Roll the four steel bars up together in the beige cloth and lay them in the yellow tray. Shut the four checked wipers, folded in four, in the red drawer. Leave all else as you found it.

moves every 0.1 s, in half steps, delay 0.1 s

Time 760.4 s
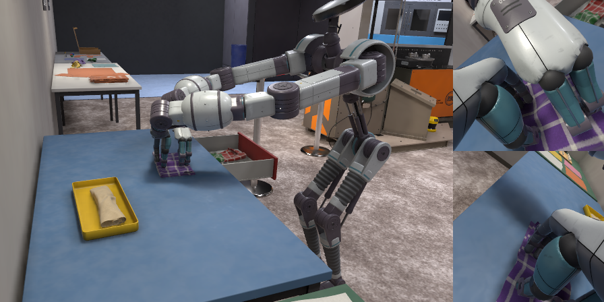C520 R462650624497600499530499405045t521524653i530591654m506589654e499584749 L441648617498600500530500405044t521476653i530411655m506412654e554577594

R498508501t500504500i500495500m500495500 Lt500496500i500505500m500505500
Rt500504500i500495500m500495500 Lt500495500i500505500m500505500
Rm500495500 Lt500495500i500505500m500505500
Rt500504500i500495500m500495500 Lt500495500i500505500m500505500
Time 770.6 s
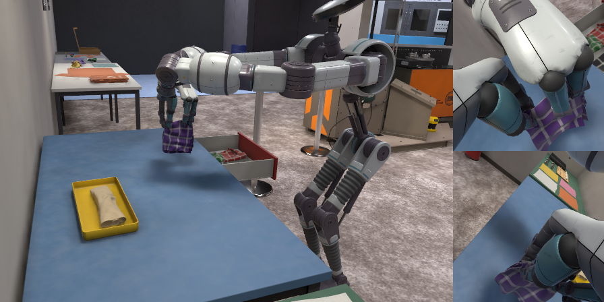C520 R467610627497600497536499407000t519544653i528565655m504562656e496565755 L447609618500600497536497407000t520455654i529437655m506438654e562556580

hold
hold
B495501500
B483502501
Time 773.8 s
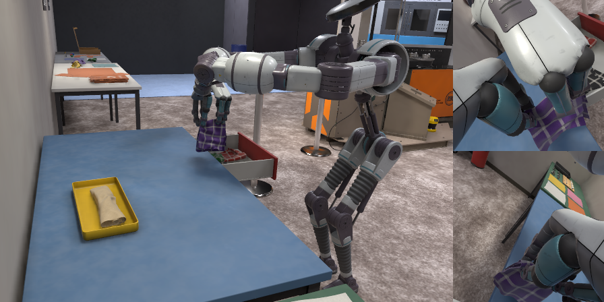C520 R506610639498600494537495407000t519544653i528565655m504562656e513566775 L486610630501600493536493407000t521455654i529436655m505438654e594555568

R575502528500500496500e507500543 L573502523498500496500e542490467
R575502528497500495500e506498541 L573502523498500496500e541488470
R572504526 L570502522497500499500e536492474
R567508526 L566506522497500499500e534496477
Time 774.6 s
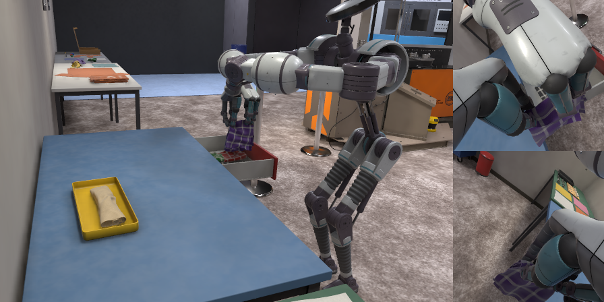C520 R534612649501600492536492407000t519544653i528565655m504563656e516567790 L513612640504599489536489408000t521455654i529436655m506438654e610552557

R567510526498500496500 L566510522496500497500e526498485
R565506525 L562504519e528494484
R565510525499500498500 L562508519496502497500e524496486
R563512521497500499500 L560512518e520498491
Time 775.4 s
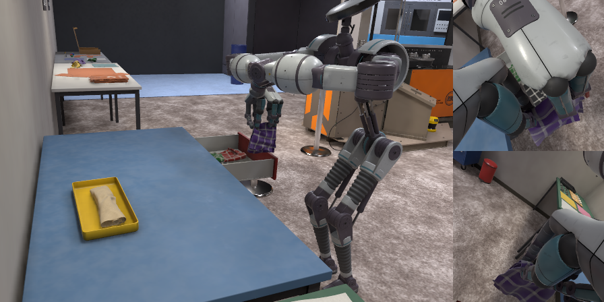C520 R558618658502599487536487408000t519544653i528565655m504563656e519572799 L538618649506598483536482408000t521455654i529436655m506438654e618552553

R516542506495500498500 L512542503492500497500
R512542506495500498500 L508540503495500498500e491506504
R504540505 L504538503495500498500
R500538504497502499500 L498536501495500498500
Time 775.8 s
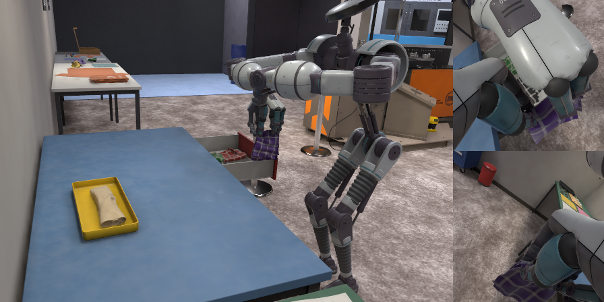C520 R561627659504599484536483408000t519544653i528565655m504563656e521579801 L540626650508597479535477409000t521455654i529436655m506438654e616553554

R499538503497502499500 L496538500495500498500
R499538503496500497500 L496538502496500500500
R499538503e509516509 L496536502496500500500
R500538504497500499500e509514509 L496536502495500498500
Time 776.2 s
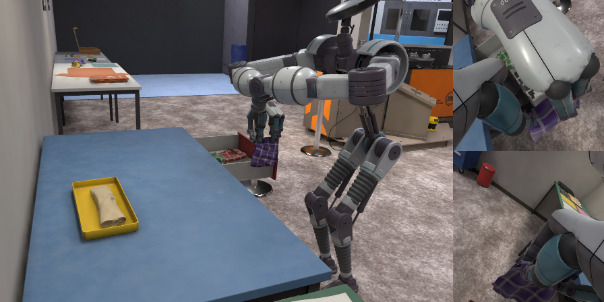C520 R561635660506598482536481409000t519544653i528565655m504563656e523583803 L540634651510596475535473410000t521455654i529436655m506438654e613557556

R497540504497500499500e509518509 L496536502
R497540504497500499500e510522511 L496538502496500500500
R497536504497502499500e511518508 L496534500496500500500
R499524503 L497522499
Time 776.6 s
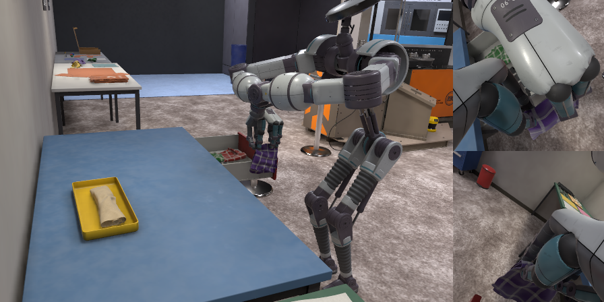C520 R560643660506598479535479409000t519544653i528565655m504563656e525587805 L540643651511595472535470411000t521455654i529436655m506438654e610559557

hold
R500502500500500500500
hold
hold
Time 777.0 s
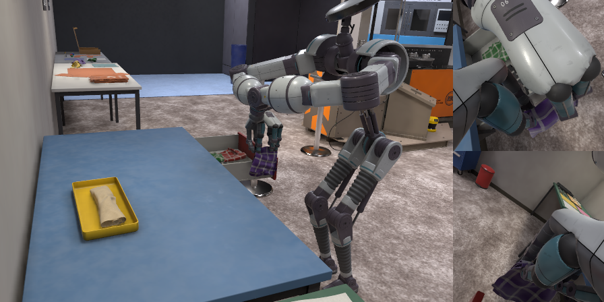C520 R560645660506598479535478409000t519544653i528565655m504563656e525587805 L540644651511595472535470411000t521455654i529436655m506438654e610560558

hold
hold
hold
R499502503 L497500499
R496508511 L494506507497502499500
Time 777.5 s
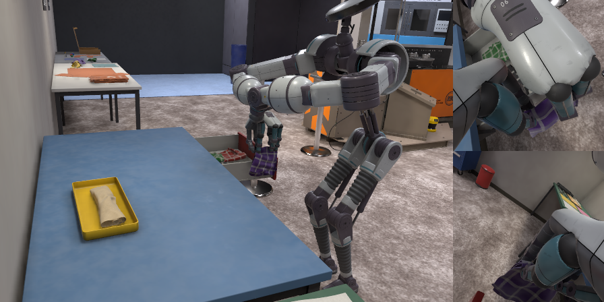C520 R560645660506598479535478409000t519544653i528565655m504563656e525587806 L540644651511595472535470411000t521455654i529436655m506438654e610560558

R493514519497500499500 L492512517495502498500
R491516522 L490516520
R491518524497500499500 L488516521496500500500
R491518522497500499500 L490516520496500500500
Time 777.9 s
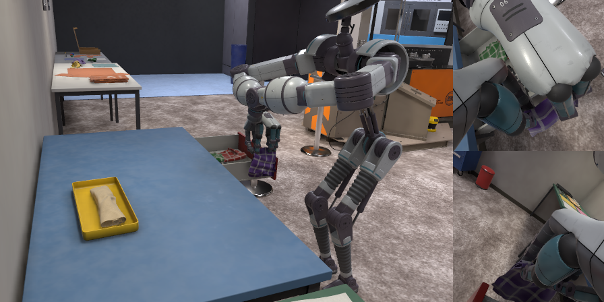C520 R559648665507597477536476410000t519544653i528565655m504563656e528588811 L538647655512594469534467412000t521455654i529436655m506438654e604561561

R492518521 L492516521497500499500e472500520
R491516524499502498500 L490516520497500499500
R491516524496502497500 L490516520496500500500
R490518525 L491516522495500498500
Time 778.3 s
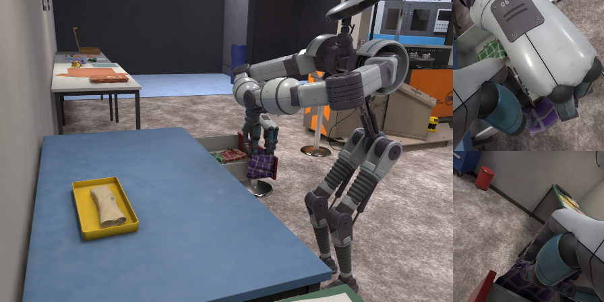C520 R557651669508597475535474410000t519544653i528565655m504563656e531588816 L537650660513593467534464413000t521455654i529436655m506438654e598562565

R490518525 L489514523
R490516525497500499500 L487514524497500499500
R489514528 L488514526
R488514530 L489512528496500500500
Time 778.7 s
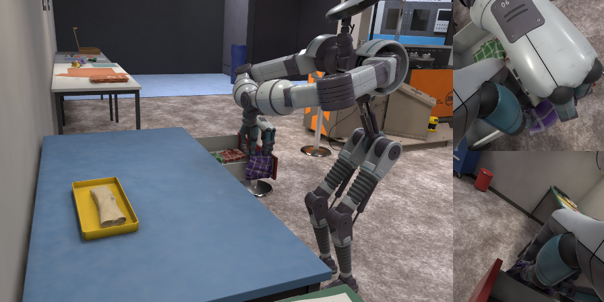C520 R555654674508596473535472410000t519544653i528565655m504563656e535588822 L534654665514592465533462414000t521455654i529436655m506439654e592564570

R488514530499500498500e514492524 L489512528
R488514530e514492524 L489512528497500499500
R488514530497500499500e516494525 L489512528497500499500
R488514530 L486512527
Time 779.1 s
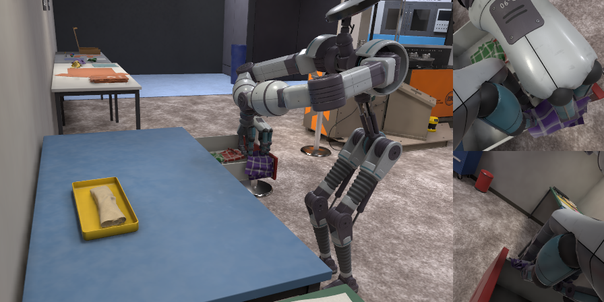C520 R553657680509596472535471411000t519544653i528565655m504563656e538587828 L532656671515591462533459415000t521455654i529436655m506439654e586566576

R490514529 L489514528497500499500e473502528
R489516528 L490514525497500499500
R490518525499500498500 L489516523
R491520522 L491518522498500501500
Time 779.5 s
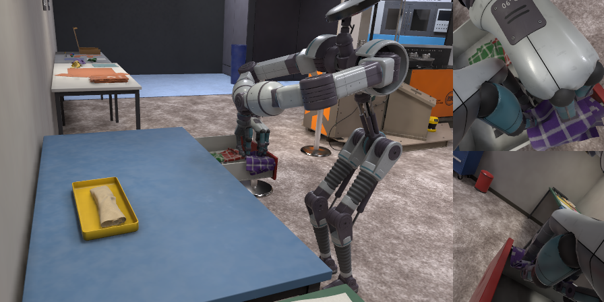C520 R550660687510595471534470411000t519544653i528565655m504563656e541587832 L530660678516591461533458416000t521455654i529436655m506439654e581567581

R491520522 L492518520
R491520522498500501500 L491518518497500499500
R491520522 L492518520
R492520521 L492518520498502501500
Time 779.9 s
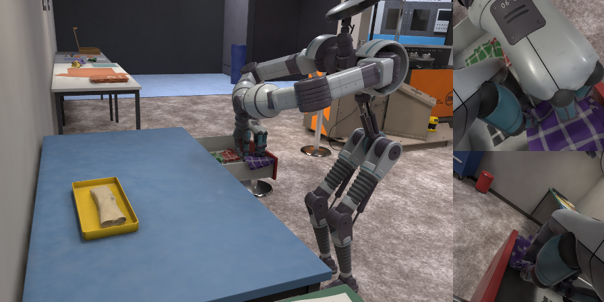C520 R549663690509595470535469412000t519544653i528565655m504562655e544588835 L528663681517590459533456416000t522455654i529436655m506439654e577570586

R491520522499500498500 L492518520498502501500
R491520522 L493518519
R492520521 L492518520497500499500
R492518520 L492516520
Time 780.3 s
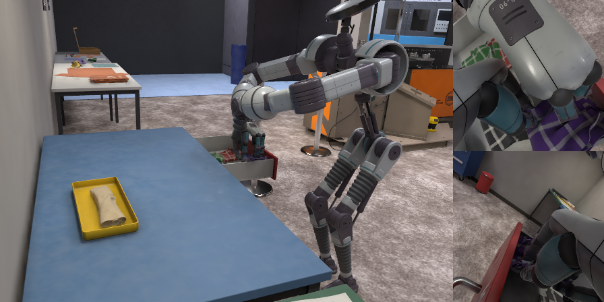C520 R547667695510595470535468412000t519544653i528565655m504562655e547589838 L527667686517589458532455417000t522455654i529436655m506439654e574572591

R492518520 L492514517e487502519
R492516520 L492514515
R492514520497502499500 L492514517498500501500
R492516520 L492514517
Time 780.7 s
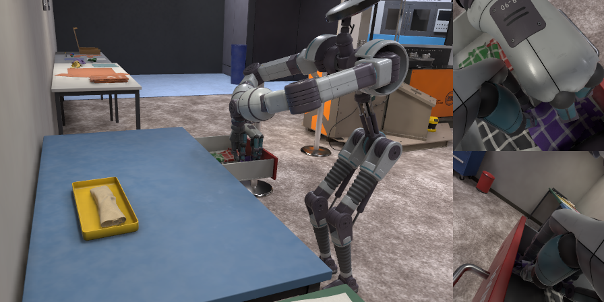C520 R546670698510594469534467412000t519544653i528565655m504562655e550589840 L525670689517589457532454417000t522455654i529436655m506439654e571573596

R493518519 L492514517
R493516519 L492514517
R493516519e505496506 L494514516
R492514520 L494512516
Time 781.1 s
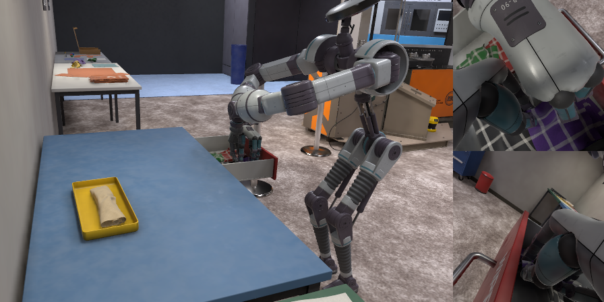C520 R544674703510594468534467412000t519544653i528565655m504562655e552590842 L523673694517589457532454417000t522455654i529436655m506439654e569576600

R491512518 L494512516499500498500
R493512519 L493510514
R492510517 L493508514
R494508516 L493508514
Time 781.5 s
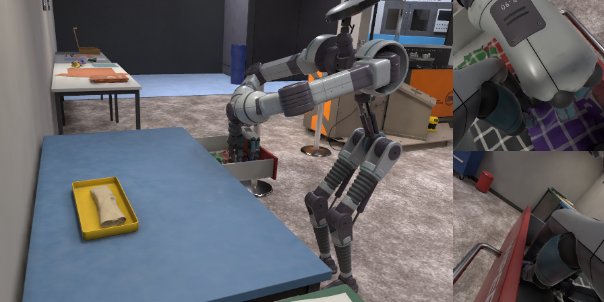C520 R543676706510594468534467412000t519544653i528565655m504562655e553589844 L522675697518588456532453418000t522455654i529436655m506439654e567578603

R494510516 L494508516
R494510516 L494508516
R494508516 L493508514
R496506511
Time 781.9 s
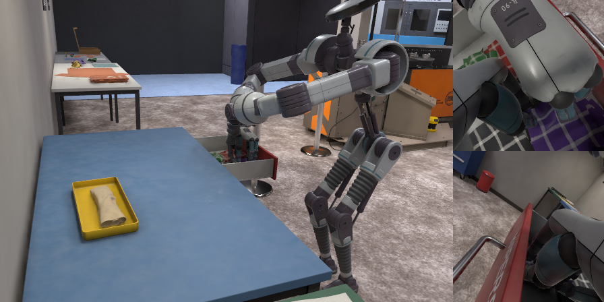C520 R541677709510594468534467412000t519544653i528565655m504562655e555589845 L521677700518588456532453418000t522455654i529436655m506439654e566579607

L499502503
hold
hold
hold
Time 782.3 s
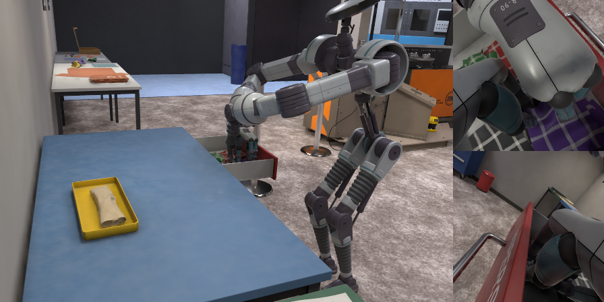C520 R541678709510594468534467412000t519544653i528565655m504562655e555589845 L521677700517588456532453418000t522455654i529436655m506439654e566580607

R499496503t506532487i501479491m502489494 L498496501t504467487i500523490m501507496
R499494503t505520492i502490495m502498496 L499494503t502480492i501511495m500499498
R499496503t503501498i502507499m501513500 Lt500500498i501492500m500487500
Rt502490500i501512499m501518499 L500498500t499511499i500483500m500484500
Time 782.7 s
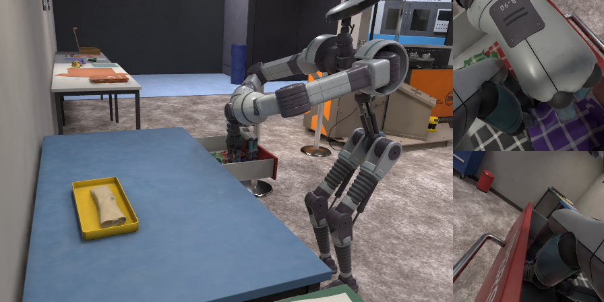C520 R541677710510594468534467412001t520546652i530567654m505567655e555589846 L521676701517588456532453418000t522453653i530434655m506435653e566579607

Rt501486501i500517500m501516499 Lt499515500i499481500m500483501
Rm500510500 Li500487499m500488501
Rt500496500i500506500m500503500 Lt500504501i500496500m500494501
Lm500499501
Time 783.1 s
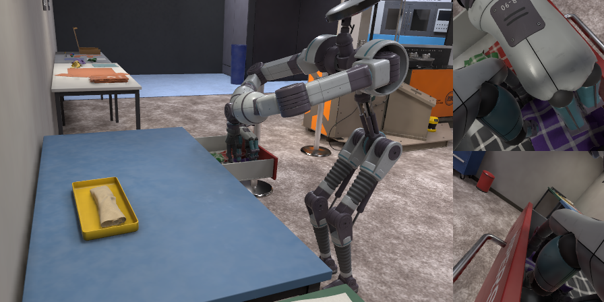C520 R541677710510594468534467412029t521533653i530583654m506583654e555589846 L520676701517588456532453418030t521467653i530417655m506417654e566579607

Ri500499500 Li500501500
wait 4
R497496508 L497498508e494492507
R494492516 L494494516
R493492519 L493492519
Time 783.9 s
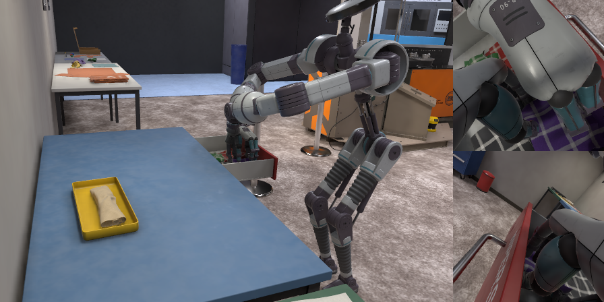C520 R540676712510594468534467412028t521533653i530582654m506582654e556588847 L520676702517588456532453418028t521466654i530418654m506418655e564578609

R495494518 L493492519
R493492519 L493492519
R492490517 L492490517
R493486514503500501500 L493486514504500503500
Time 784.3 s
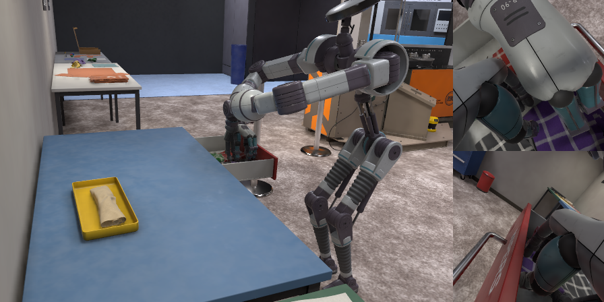C520 R539674715510594468534467412028t521533653i530582654m506582654e558586849 L518674706517588456532453418028t521466654i530418654m506418655e563578612

R495478513505500502500 L493478512507500506500
R494468512508500503500e496470506 L494468510512500506500
R493462508511500504500 L494460507516500506500
R494460505513500505500 L495458504518500505500
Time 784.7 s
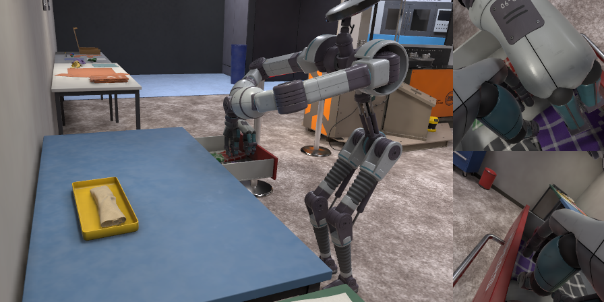C520 R537668718508596473534472410028t521533653i530582654m506582654e558580851 L517667709514592464533461414028t521466654i530418654m506418655e564577608

R494460507513500505500 L495460504518500505500e515492466
R494456505512500503500 L493456503519500507500e515490466
R490452502512500503500 L489450501519500507500e517490465
R488446499512500503500 L489446496518500505500
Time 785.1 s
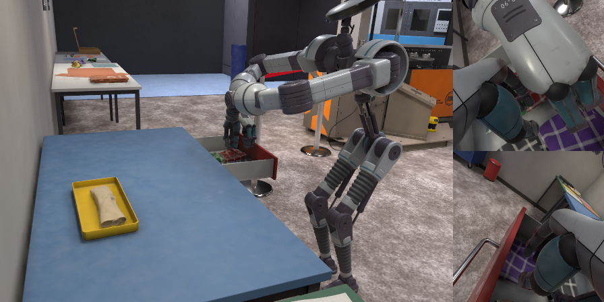C520 R536659720505598483535482408028t521534653i530582654m506582654e557575852 L515658710509597476535475410028t521466654i530418654m506418655e568575601

R487440495512498503500 L486442493518500505500
R488438494512498506500 L486442493517500508500
R488444494512500506500 L488444493516500506500
R492466497 L494466496511500504500
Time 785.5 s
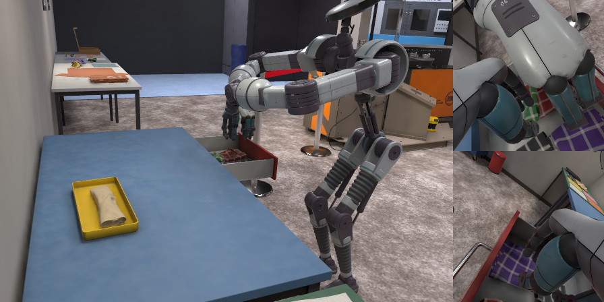C520 R533646719501600491536492407028t521534653i530582654m506582654e554572851 L512645709504599489536488407028t521466654i530418654m506418655e572574594

L497490499
hold
hold
L500480476503486501500e516484473
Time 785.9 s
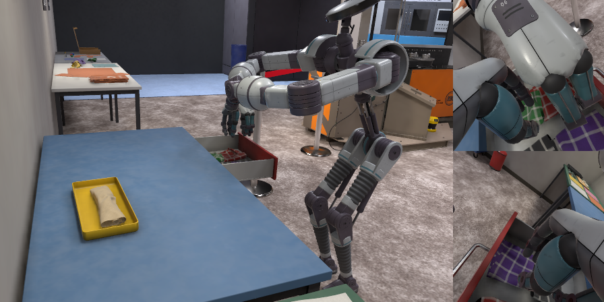C520 R532645719501600492536492407028t521534653i530582654m506582654e554571850 L511644710503599490536490407028t521466654i530418654m506418655e573574593

L498458450506474504500e534474446
L498448435509470505500e545474437
L499450436509470505500
L498452439508470503500
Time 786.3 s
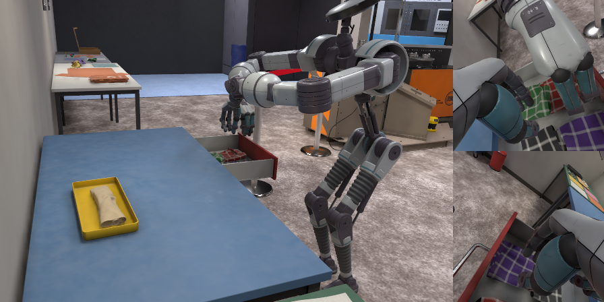C520 R532645719501600492536492407028t521534653i530582654m506582654e554571850 L511634698501600496555496416028t521466654i530418654m506418655e582569581

L499456438508470503500
L508466428504472505500
L518478416503474507500e568488439
R502498499 L524484411503474507500e578490436
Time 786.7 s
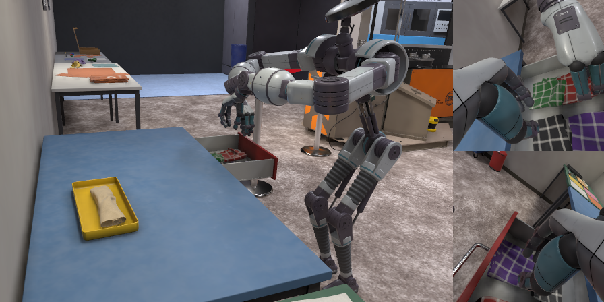C520 R532645719501600492536492407028t521534653i530582654m506582654e554571850 L513626683498600501571502430028t521466654i530418654m506418655e595566568

L525486408503474505500e582496439
L526486410503474505500e585498442
L524488411503474505500e584500449
L524486411503474505500e586498453
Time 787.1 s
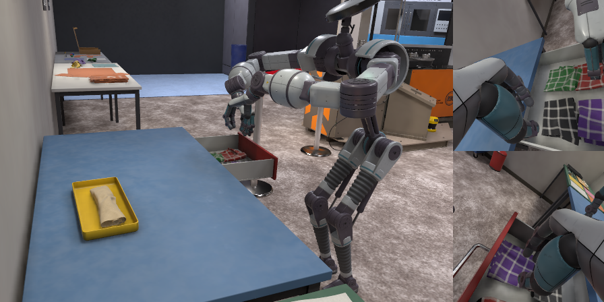C520 R532645719501600492536492407028t521534653i530582654m506582654e554571850 L519623663492600503584508446028t521466654i530418654m506418655e614566556

L523486409503474505500e588494456
L523486409503474505500
L524486411503474505500
L526488410503474505500
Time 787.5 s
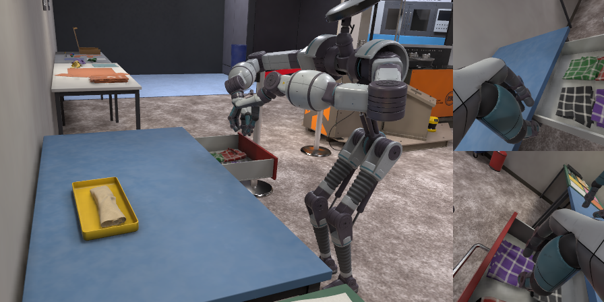C520 R532645719501600492536492407028t521534653i530582654m506582654e554571850 L524620644487599503592513463028t521466654i530418654m506418655e633565548

L526486410503474505500e589488473
L523486409503474505500
L524486411503476505500
L524488411503474505500
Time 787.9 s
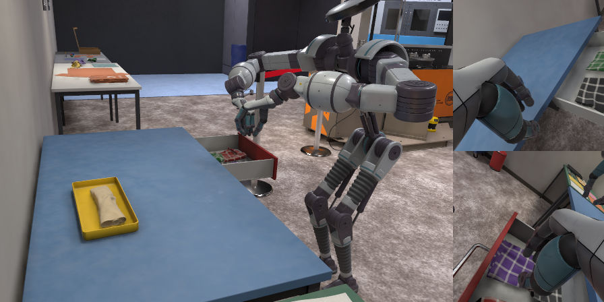C520 R532645719501600492536492407028t521534653i530582654m506582654e554571850 L530617624482598503597518482028t521466654i530418654m506418655e653563543

L522488416501476506500
L514492449500486504500
hold
L498500501
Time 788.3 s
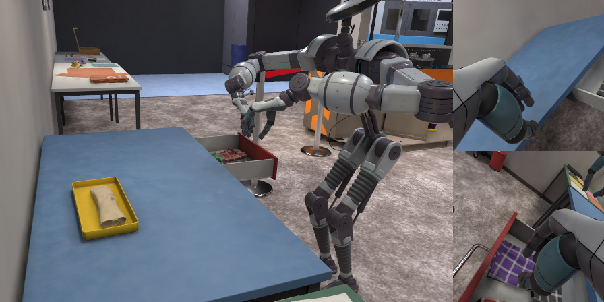C520 R532645719501600492536492407028t521534653i530582654m506582654e554571850 L533615613479598501597521493028t521466654i530418654m506418655e664563542

hold
R502502504 L500500500
R512504525502500504500
R523506549501500506500
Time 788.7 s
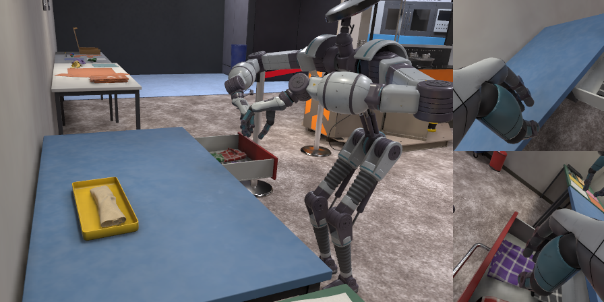C520 R533645721500600493536493407028t521534653i530582654m506582654e556570852 L533615612479598501598521493028t521466654i530418654m506418655e664563542

R529508561499500507500
R528510564499500507500
R528510564499500507500
R526512563500500509500
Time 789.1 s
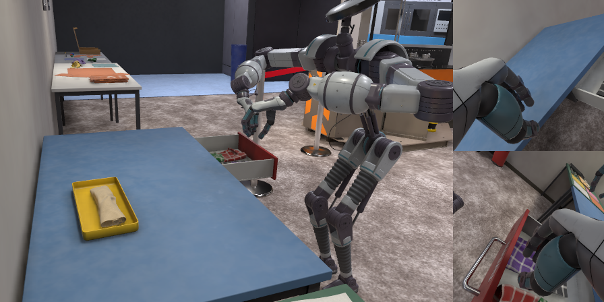C520 R539647735494600492536494407028t521534653i530582654m506582654e569564862 L533615613479598501597521493028t521466654i530418654m506418655e664563542

R526518560501500511500
R527522558499498512500
R529526557499498512500
R529528557500500513500
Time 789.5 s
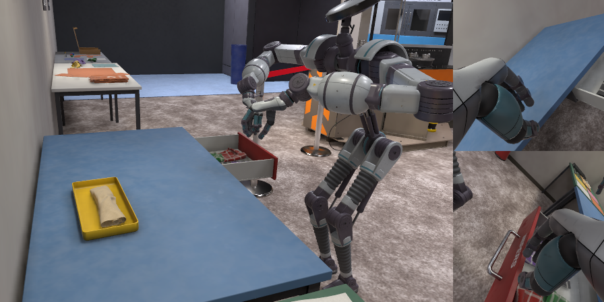C520 R545652749485598491537497407028t521534653i530582654m506582654e582556870 L533615613479598501597521493028t521466654i530418654m506418655e664563542

R527530558498500514500
R526532554498500514500
R520538546500500518500e544478514
R515546537499500521500e530486508
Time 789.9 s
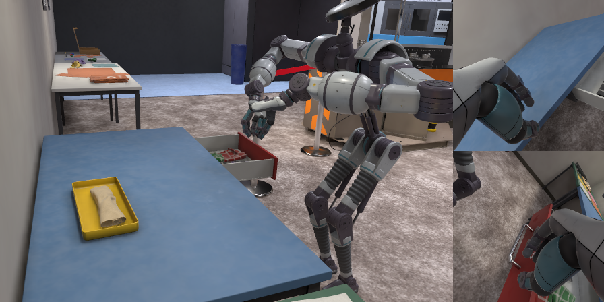C520 R549659759474596489537500407028t521534653i530582654m506582654e593548874 L533615613479598501597521493028t521466654i530418654m506418655e664563542

R511550532499500521500e521488508
R511552532499500521500
R502552523500500522500
R498550514500500522500 L500500500
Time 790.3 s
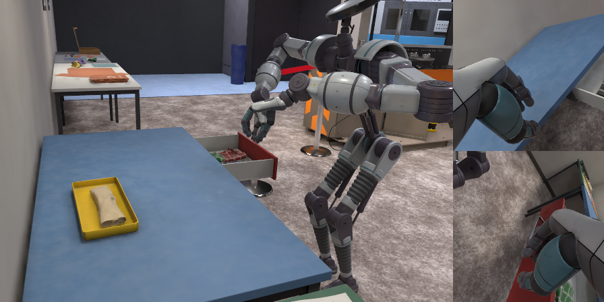C520 R550671766457589488537505407028t521534653i530582654m506582654e596547875 L533615613479598501597521493028t521466654i530418654m506418655e664563542

R496544506498500519500
R495536503499500516500
R492530502500500513500
R486526498499500512500
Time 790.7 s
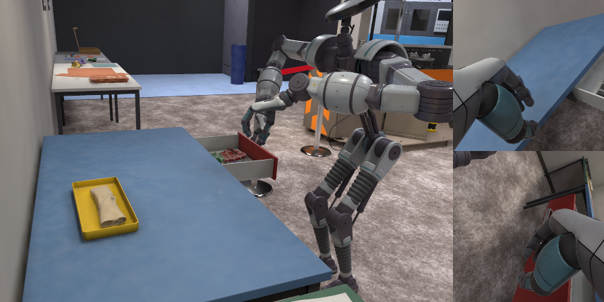C520 R548678766448584487536508407028t521534653i530582654m506582654e594551874 L533615613479598501598521493028t521466654i530418654m506418655e664563542

R481522493498498510500
R486512493499498507500
R495504498
R500500500
